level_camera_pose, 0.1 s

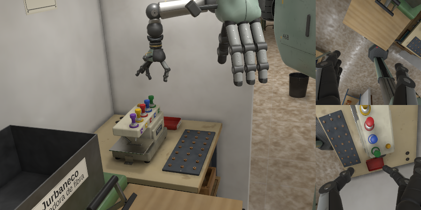R -35 473 1529, -2 100 1, -86 -2 51, 69, tips 0 -44 145, 23 102 129, 0 42 146, -23 102 129. L 139 179 625, 0 100 0, -16 0 99, 126, tips 0 76 145, 23 -74 147, 0 -74 147, -23 -74 147. Base. Camera 803, -3 37 93, 100 7 0
R491618632498600501414498551069t500500500i500500500m500500500r500500500 L535545406500600500484500599126t500500500i500500500m500500500r500500500 B500500500

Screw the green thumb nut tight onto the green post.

R493617631498600501410498544070t500499500r500499501
